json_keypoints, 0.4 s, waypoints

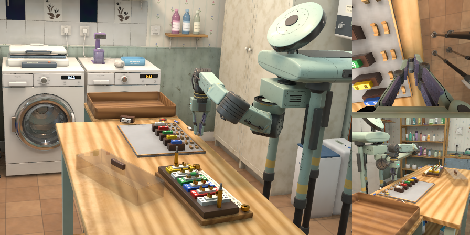R 476 -152 52, 0 0 -100, -99 16 0, 12. Base. Camera 1213 1740 708, -30 -91 -28, -95 30 6
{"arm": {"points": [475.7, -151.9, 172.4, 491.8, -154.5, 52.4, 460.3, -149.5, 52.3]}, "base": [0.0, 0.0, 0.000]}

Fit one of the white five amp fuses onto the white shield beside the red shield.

{"arm": {"points": [518.6, -8.2, 201.3, 531.6, -4.6, 81.3, 505.7, -11.3, 81.3]}}
